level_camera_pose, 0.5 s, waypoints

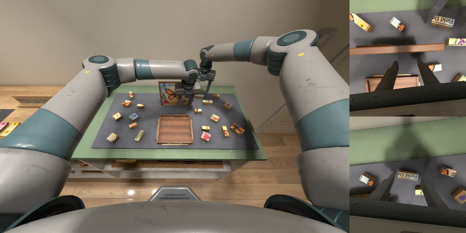R 174 541 629, 0 100 0, 97 1 -26, 78. L 64 539 515, -1 99 16, 100 0 9, 56. Base. Head 0 52. Camera 607, 0 79 61, 100 0 0
R543635407500600500597501474078 L516635379499599516600500509056 B500500500 E500500

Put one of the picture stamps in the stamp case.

L535633374500600502599499510056
